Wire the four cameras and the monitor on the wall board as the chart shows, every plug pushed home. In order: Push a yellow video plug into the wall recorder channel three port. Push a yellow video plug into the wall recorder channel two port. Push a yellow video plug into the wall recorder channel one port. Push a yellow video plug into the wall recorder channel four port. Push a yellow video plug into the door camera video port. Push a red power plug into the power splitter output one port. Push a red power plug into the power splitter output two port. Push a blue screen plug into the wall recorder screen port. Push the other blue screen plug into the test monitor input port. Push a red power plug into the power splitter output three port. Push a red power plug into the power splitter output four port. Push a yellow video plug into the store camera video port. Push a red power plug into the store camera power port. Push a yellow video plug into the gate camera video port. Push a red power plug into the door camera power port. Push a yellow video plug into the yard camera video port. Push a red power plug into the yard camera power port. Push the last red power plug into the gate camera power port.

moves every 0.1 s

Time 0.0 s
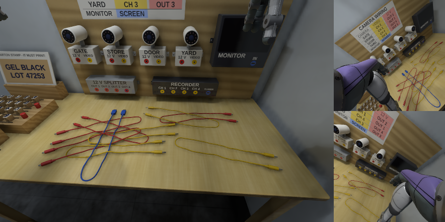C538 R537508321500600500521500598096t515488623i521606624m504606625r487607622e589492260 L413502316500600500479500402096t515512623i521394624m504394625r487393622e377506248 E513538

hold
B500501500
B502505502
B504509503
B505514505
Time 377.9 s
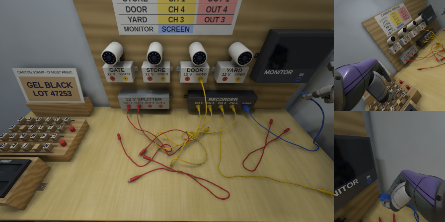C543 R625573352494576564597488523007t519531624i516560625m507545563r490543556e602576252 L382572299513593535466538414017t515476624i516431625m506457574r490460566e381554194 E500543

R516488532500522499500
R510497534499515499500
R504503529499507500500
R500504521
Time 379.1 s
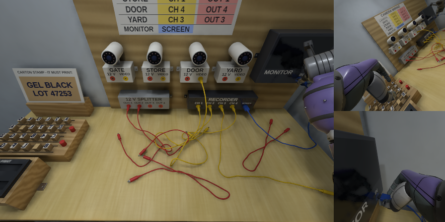C543 R631570371513576563599488495008t518530624i515561625m507545563r490543556e592569273 L382572299514593535466538414017t515476624i516431625m506457574r490460566e381554194 E500543

R501500501500495501500
R501501501500496501500
R501500501500497500500
R501500502
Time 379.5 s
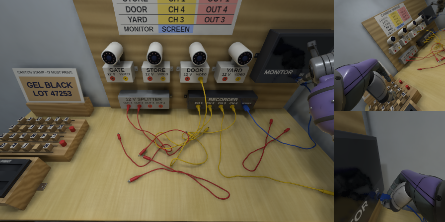C543 R631570371508577564599489501008t518530624i515561625m507545563r490543556e594569272 L382572299514593535466538414017t515476624i516431625m506457574r490460566e381554194 E500543

R500500502
R500500503
R500499503497500500500
R499498503494500500500
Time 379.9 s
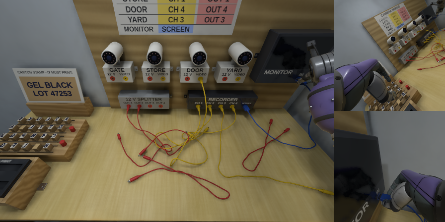C543 R632570372508577563599489501008t518531624i515561625m507545563r490543556e593568273 L382572299514593535466538414017t515476624i516431625m506457574r490460566e381554194 E500543

R499498503t501510497i501491497
R499499503t501512497i502489497
Rt501513496i502487496
R499501502t502515496i503485495
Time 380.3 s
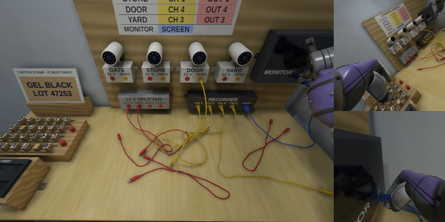C543 R631570372508580560599489502007t517531624i515561625m507545563r490543556e593566275 L382572299513593535466538414017t515476624i516431625m506457574r490460566e381554194 E500543

Rt502516495i503483494
Rt502517495i503482494
R499501502t503521492i504478491
R498501502t505533485i507467483m500500501r500500501
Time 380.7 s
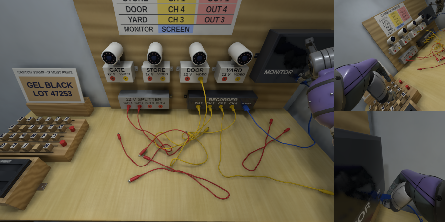C543 R631570372508580560599488502006t517532624i516561626m507545563r490543556e593566275 L382572300513593535466538414017t515476624i516431625m506457574r490460566e381554194 E500543

R497501503t505537481i507463478
R497501504t504537481i506461478
R498501505500501501500i508462479
R497501506500504502500m500500499r500500499
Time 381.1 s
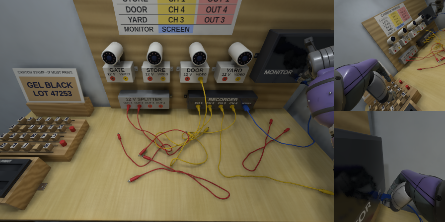C543 R631569373508580560599489501005t518533623i515561625m507545563r490543556e592566276 L382572300514593535466538414017t515476624i516431625m506457574r490460566e381554194 E500543

R495501506500506504500i509462478
R497501505500503507500
R500502505500497508500
R501502505501491503500
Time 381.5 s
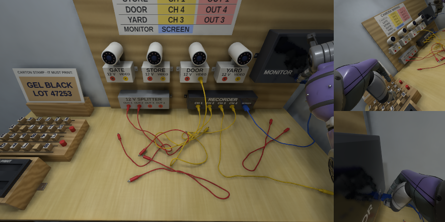C543 R631569373504581559600497497005t516533623i515561625m507545563r490543555e591564278 L382572300513593535466538414017t515476624i516431625m506457574r490460566e381554194 E500543

R501501505501488496500
R499501505500491491500e508504490
R495502504500497489500
R493503504501504490500
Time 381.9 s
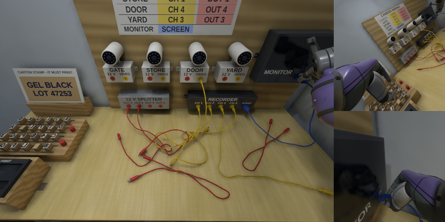C543 R631569374507580559599486508005t517534623i515561625m507545562r490543555e594565274 L382571299513593535466538414017t515476624i516431625m506457574r490460566e381554194 E500543

R493502505501508493500
R495501505500505501500
R498501505500500508500t506534483
R499502505501498507500
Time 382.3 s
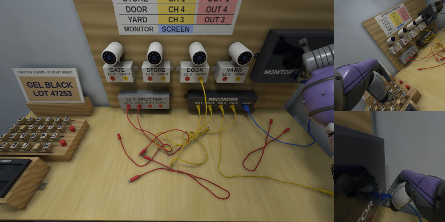C543 R631569374511580559599486501004t518534623i515562625m507545562r490543555e592566276 L382571300513593535466538414017t515476624i516431625m506457574r490460566e381554194 E500543

hold
hold
hold
hold
R497503505
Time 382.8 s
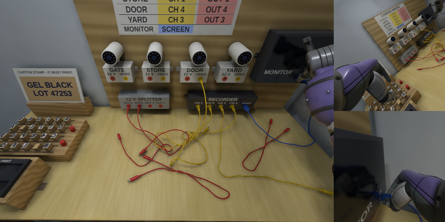C543 R631569374509580559599488501004t518534623i515562625m507545562r490543555e592565276 L382571300513593535466538414017t515476624i516431625m506457574r490460566e381554194 E500543

hold
R497503506500499501500
R496502509
R495502511
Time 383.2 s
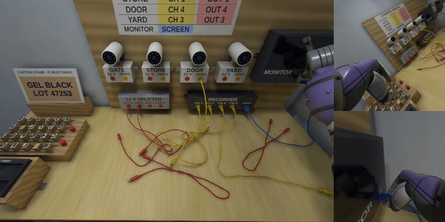C543 R631569374509580559599489501004t517534623i515562625m507545562r490543555e591565277 L382571300513593535466538414017t515476624i516431625m506457574r490460566e381554194 E500543

R494502513
R494503514t504535482i509460478
R494503512
hold
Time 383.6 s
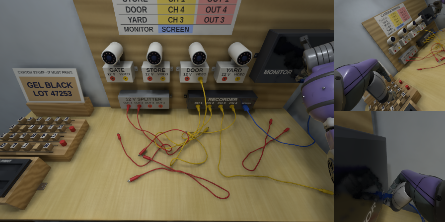C543 R630569376509580559599489501004t516536623i515564626m507545562r490543555e590564279 L382571300513593535466538414017t515476624i516431625m506457574r490460566e381554194 E500543

hold
hold
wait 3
R495502507
R494502508
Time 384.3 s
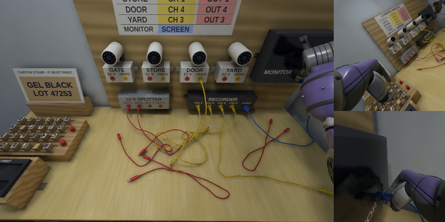C543 R630569376509580559599489501003t515537622i515565626m507545562r490543555e590564279 L382571300513593535466538414017t515476624i516431625m506457574r490460566e381554194 E500543

R494502509
R494502510
R493502511t506531484i509457477
Rt506532483
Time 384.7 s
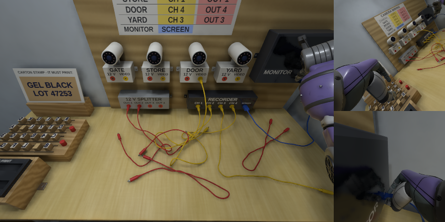C543 R629569377509580559599489500002t513538622i515566626m507545562r490543555e589564280 L382571300513593535466538414017t515476624i516431625m506457574r490460566e381554194 E500543

hold
hold
Rt513530484
Rt516529485
Rt516529484
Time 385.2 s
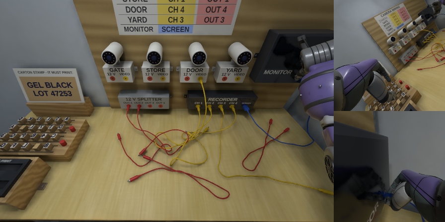C543 R629569377509580559599489500000t519542621i515566626m507545562r490543555e589563280 L382571300513593535466538414017t515476624i516431625m506457574r490460566e381554194 E500543

Rt514529484
Rt512521488
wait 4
R497502505500500500500t503512495i504476492
R499501501t500499500i500499500
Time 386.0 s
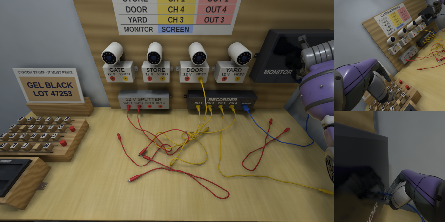C543 R630569377509580559599488501000t521541621i515564626m507545562r490543555e589563280 L382571300513593535466538414017t515476624i516431625m506457574r490460566e381554194 E500543

R499501501i500502500
R498500500t500499500i500502500
R498495495t500497500i500502499
R498490489t500496500i500502499
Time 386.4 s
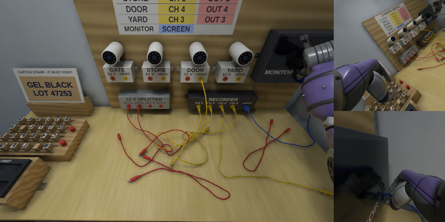C543 R630568375509580559599489501001t520540621i515568626m507545562r490543555e590564278 L382571299514593535466538414017t515476624i516431625m506457574r490460566e381554194 E500543

R498484482t498489502i500504500m500499504r500499504
R499479476t497488503i500502500m500498507r500497506
R499475471t496489503m499499508r500497507
R499474469t497493502i500498500m499499507r500499506e516498484
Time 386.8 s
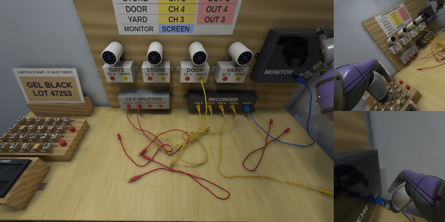C543 R629559366509580559599488501014t517528624i515571626m507543569r490540561e595565273 L382571299514593535466538414017t515476624i516431625m506457574r490460566e381554194 E500543

R499478473m500500502r500500504
R500484480t499498500m500500502r500501503
R500492490m500500502
R500497497r500500501
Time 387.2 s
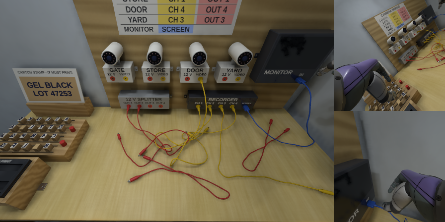C543 R629553357509580559599488501016t515525624i515570626m506543572r490540566e599565269 L382572300514593535466538414017t515476624i516431625m506457574r490460566e381554194 E500543

Rm500501502
R500500500
hold
Rt500496501i500505501
Rt499485502i499517501
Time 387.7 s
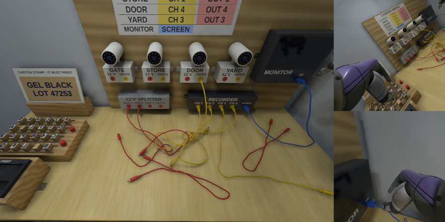C543 R629553357509580559599489501020t515523625i515572626m506544574r490540566e599565269 L382572299514593535466538414017t515476624i516431625m506457574r490460566e381554194 E500543

Rt500473501i500528500
Rt500469498i501529497
Rt500477497i501519497
hold
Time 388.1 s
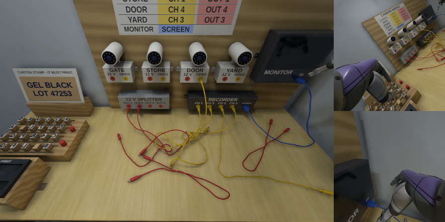C543 R629553357509580559599489501065t515492624i515601625m506544574r490540566e599565269 L382572299514593535466538414017t515476624i516431625m506457574r490460566e381554194 E500543

Ri500504499
hold
R499501500t501502501i500493502
R492507498499497500500t500507501i500488501
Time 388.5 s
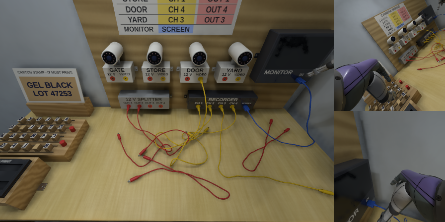C543 R628553357508580559599489501068t515489623i515600626m506544574r490540566e599565269 L382572299513593535466538414017t515476624i516431625m506457574r490460566e381554194 E500543

R483516495497493500500t500511501i500488500
R473526491495488500500t500513501i500492499
R466533489493485501500i500492490
R462537486492483502500i500488483
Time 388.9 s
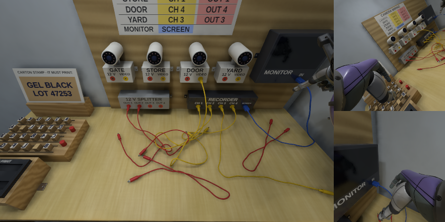C543 R615565352497585553597490521046t515503626i515585621m506544574r490540566e599572263 L382572299514593535466538414017t515476624i516431625m506457574r490460566e381554194 E500543

R461539482493482502500t500501498i501489484
R463539476494483501500t500505493i501491491e502520466
R466538471495485501500t500509486i501490497e503519462
R469537465497487502500t501511483i501494499e501519457
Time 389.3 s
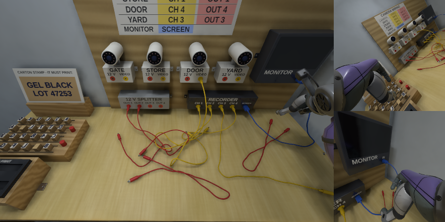C543 R599582340485589543589494544031t516511616i517571608m506544574r490540566e599581249 L382572299514593535466538414017t515476624i516431625m506457574r490460566e381554194 E500543

R471536462498488502500t501510487i501495500
R473534459498488502500t501510494i501496500
R475534458498488502500t501510498i500497500
R476534458499489502500t500502499i500498499
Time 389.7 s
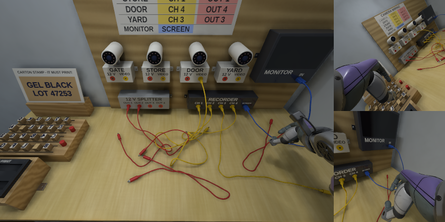C543 R587597322475589538580497560017t517523607i517567608m506544574r490540566e598588226 L382571299514593535466538414017t515476624i516431625m506457574r490460566e381554194 E500543

R475535459499490502500t500507497i501491496m500500498r500500498
R476534460498490501500t500499500i500499500m500499500r500500501
R480531465498491501500t501503500i500501501m500500501r500500501
R487527478499494501500i500501501m500500501r500500501e491496467
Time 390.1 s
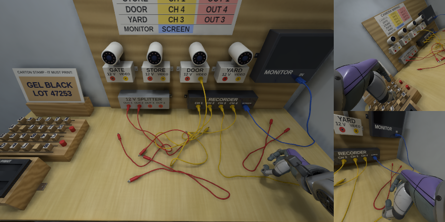C543 R578611306469589533571499570014t517525606i518565607m506543574r490540566e592589203 L382571299514593535466538414017t515476624i516431625m506457574r490460566e381554194 E500543

R494522491t501510497i502492496m500500498r500500497e494498484
R499514498t500501500i499500500m499500500r500500499
R500506500i499504502m500500501
Rr500500502
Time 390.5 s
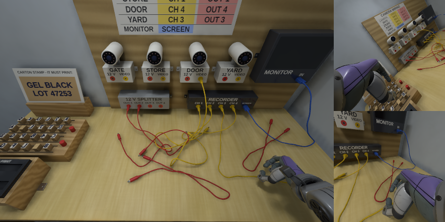C543 R577616305468589532571500571011t518528605i518565607m506543574r490540565e590589199 L382572299514593535466538414017t515476624i516431625m506457574r490460566e381554194 E500543

Rr500500501
Rt500500501
hold
R500501501
R495507504
R490513508500499500500
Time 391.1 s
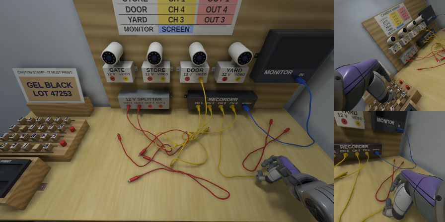C543 R575618306468589532571500571012t518528607i517566608m506543575r490540566e590590199 L382572299513593535466538414017t515476624i516431625m506457574r490460566e381554194 E500543

R489516510
R491517509
R493515507
R494513506
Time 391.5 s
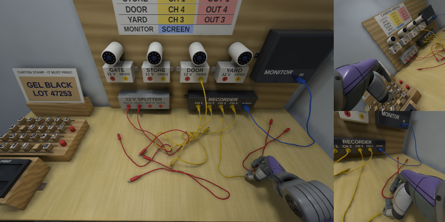C543 R572625309468589532570500571012t518528607i517566608m506543575r490540566e586594203 L382572299513593535466538414017t515476624i516431625m506457574r490460566e381554194 E500543

R495512505
R496510503
R498505502
hold
hold
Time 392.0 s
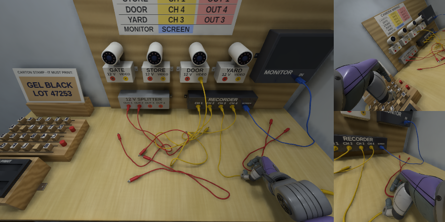C543 R570628311468589532570500571012t518528606i517566608m506543575r490540566e583596204 L382572299513593535466538414017t515476624i516431625m506457574r490460566e381554194 E500543

Rt500503500i500497500
Rt500505500i501495500
hold
Ri501495500
Ri500495500
